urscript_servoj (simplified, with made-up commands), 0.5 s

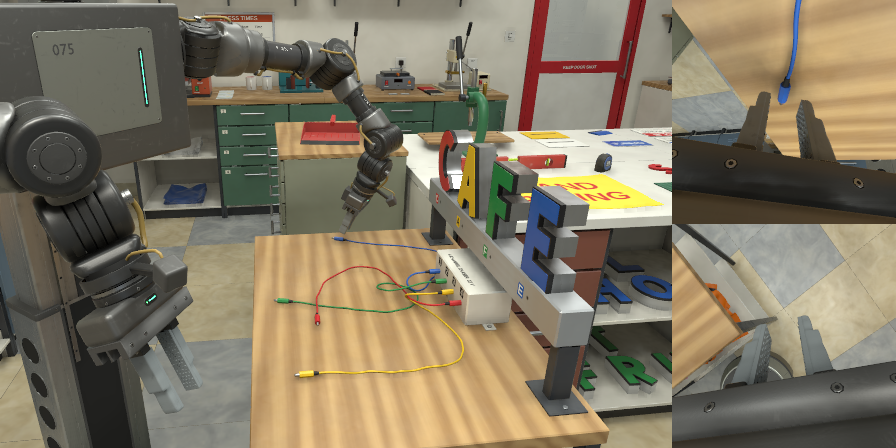R joints 86 45 -92 113 -72 -23 140, 558 -258 253, 39 10 -91, 26 -97 0, 28. L joints 71 76 -126 77 -58 12 -75, 206 648 47, -38 -8 -92, 21 -98 0, 28. Torso joints 916. Base. Camera 950 -560 637, -50 78 -38, 84 54 0
right: servoj([1.5059, 0.7815, -1.5974, 1.9732, -1.2562, -0.3984, 2.4397])
right: rq_move(189)
left: servoj([1.2340, 1.3210, -2.1976, 1.3487, -1.0072, 0.2163, -1.3145])
left: rq_move(191)
set_torso([0.916])
set_base([0.000, 0.000, 0.0000])

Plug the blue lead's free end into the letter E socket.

right: servoj([1.5058, 0.7814, -1.5974, 1.9723, -1.2559, -0.3980, 2.4390])
left: servoj([1.1143, 1.2834, -2.1946, 1.2988, -0.8882, 0.2555, -1.2512])
set_base([0.000, 0.000, -0.0001])
